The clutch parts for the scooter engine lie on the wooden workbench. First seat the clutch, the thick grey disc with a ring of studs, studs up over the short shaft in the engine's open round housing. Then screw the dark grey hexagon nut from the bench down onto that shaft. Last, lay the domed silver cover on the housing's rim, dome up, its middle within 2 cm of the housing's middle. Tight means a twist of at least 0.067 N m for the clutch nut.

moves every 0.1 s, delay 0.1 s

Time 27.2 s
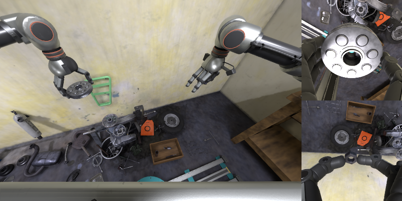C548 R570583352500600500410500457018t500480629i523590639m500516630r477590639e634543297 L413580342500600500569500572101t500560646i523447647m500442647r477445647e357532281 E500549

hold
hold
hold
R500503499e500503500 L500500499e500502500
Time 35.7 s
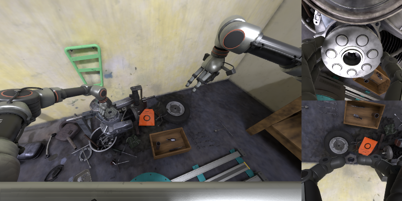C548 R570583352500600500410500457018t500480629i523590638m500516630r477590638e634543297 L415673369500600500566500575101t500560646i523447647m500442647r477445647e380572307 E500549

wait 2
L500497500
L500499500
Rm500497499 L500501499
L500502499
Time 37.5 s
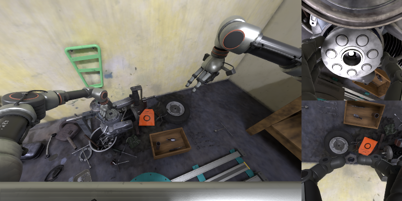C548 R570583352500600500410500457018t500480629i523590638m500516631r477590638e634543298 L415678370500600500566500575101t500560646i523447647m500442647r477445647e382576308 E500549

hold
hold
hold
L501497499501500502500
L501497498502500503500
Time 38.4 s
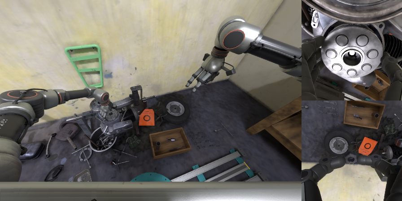C548 R570583352500600500410500457018t500480629i523590638m500516631r477590638e634543298 L416678369495600504566500575101t500560646i523447647m500442647r477445647e382574308 E500549

hold
L499498500
hold
L499499501
L499499501499500499500
L499498500499500498500
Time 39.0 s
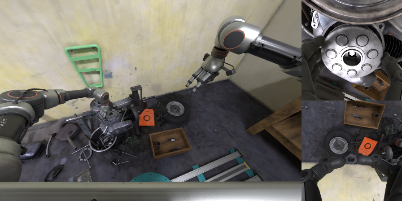C548 R570583352500600500410500457018t500480629i523590638m500516631r477590638e634543298 L415678369495600504566500575101t500560645i523447647m500442647r477445647e382574308 E500549

L499498500499500498500
L499498501498500498500
L500498500498500498500
L500498500498500498500
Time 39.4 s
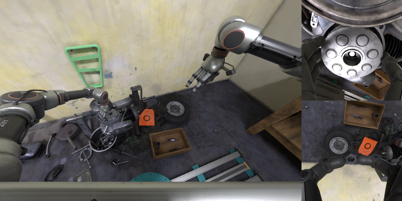C548 R570583352500600500410500457018t500480629i523590638m500516631r477590638e634543298 L415679369498600502566500575101t500560645i523447647m500442647r477446647e382575308 E500549

L500499500499498499500
L500499500500496500500
L500499499500495500500
L500499500500495500500
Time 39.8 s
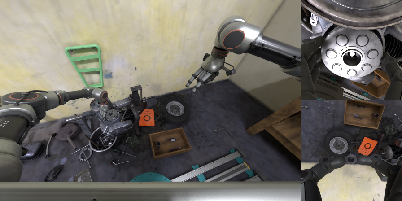C548 R570583352500600500410500457018t500480629i523590638m500516631r477590638e634543298 L415679369500600500563500577101t500560645i523447647m500442647r477446647e382576308 E500549

L500499500500495500500
L500498500500496500500
L500496500500495500500
L500496500500495500500
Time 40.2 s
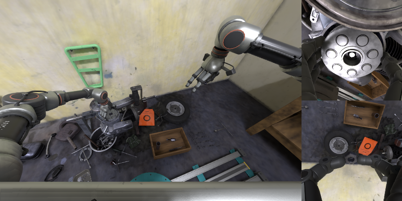C548 R570583352500600500410500457018t500480629i523590638m500516631r477590638e634543297 L415680369500600500558500581101t500560645i523447647m500442647r477446647e382576307 E500549

hold
hold
hold
L500498500
L500499500
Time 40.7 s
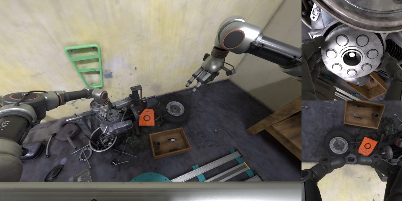C548 R570583352500600500410500457018t500480629i523590638m500516631r477590638e634543297 L415680369500600500554500584101t500560645i523447647m500442647r477446647e382576307 E500549

L500500500
L500500500
L500496500i500514499m500524501r500517500
hold
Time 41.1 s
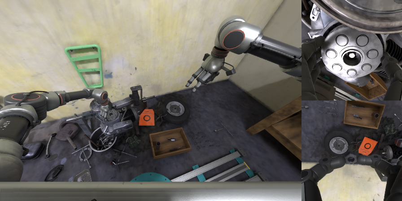C548 R570583352500600500410500457018t500480629i523590638m500516631r477590638e634543298 L415680369500600500554500584101t500560645i523447647m500442647r477446647e382577308 E500549

hold
hold
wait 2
L500500500t500473501i500511500m500519501r500513500
Lt500490501i500504500m500507501r500505500
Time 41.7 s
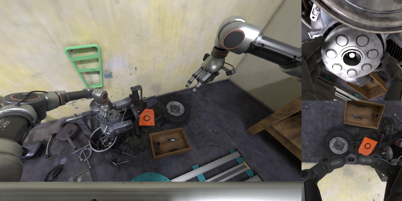C548 R570583352500600500410500457018t500480629i523590638m500516631r477590638e634543297 L415680369500600500554500584101t500560645i523447647m500442647r477446647e382577307 E500549

Lt500501500i500499500m500499500r500499500
Lt500501500i500499500m500499500
Lt500502500i500498500m500498500r500498500
Lt500502500i500498500m500498500r500498500
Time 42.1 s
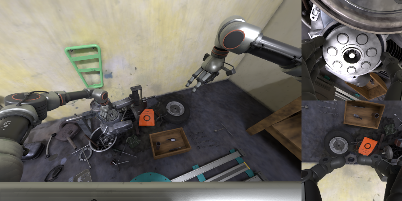C548 R570583352500600500410500457018t500480629i523590638m500516631r477590638e634543298 L415680369500600500554501584105t500562645i523446646m500440647r477444647e382577308 E500549

Lt500504500i500494500m500495500r500495500
Lt500506500i500489500m500492500r500491500
Lt500504500m500495500
Lm500499500
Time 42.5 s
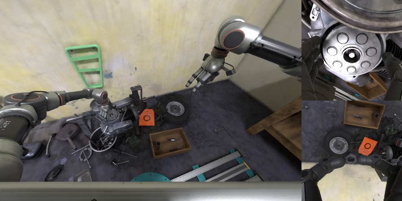C548 R570583352500600500410500457018t500480629i523590638m500516631r477590638e634543298 L415680369500600500554500584116t500567645i523438647m500433647r477437647e382577308 E500549

hold
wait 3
L500497500t500499500
L500493500
L501486499
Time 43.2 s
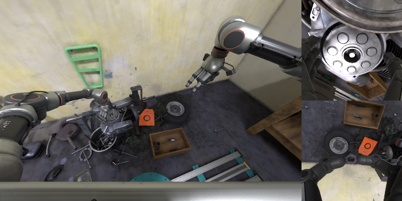C548 R570583352500600500410500457018t500480629i523590638m500516631r477590638e634543298 L415680369500600500554500584117t500568645i523434646m500434647r477434647e382577308 E500549

L503480497
L506473495
L507466493
L507462490
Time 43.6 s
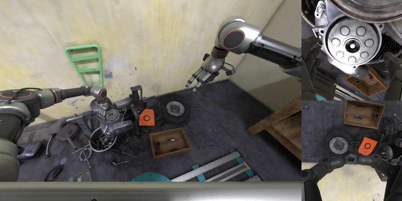C548 R570583352500600500410500457018t500480629i523590638m500516631r477590638e634543298 L416671368500600500554500584116t500567645i523434646m500434647r477434647e379571307 E500549

L504460486
L497460480
L490461475
L485461471
